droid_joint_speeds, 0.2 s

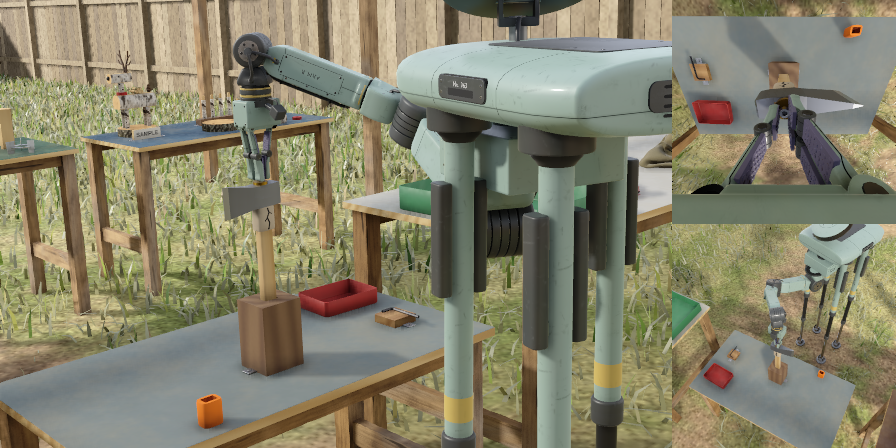R joints 12 110 -74 64 -78 112 -141, 770 221 425, 0 0 -100, -31 95 0, 10. Torso joints 618. Base. Camera -1097 818 784, 90 -37 -24, -39 -92 -4

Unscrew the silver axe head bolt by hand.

[-0.02, 0.02, 0.00, -0.04, 0.01, 0.02, -0.02, 1.00, 0.000, 0.000, 0.000, 0.00]
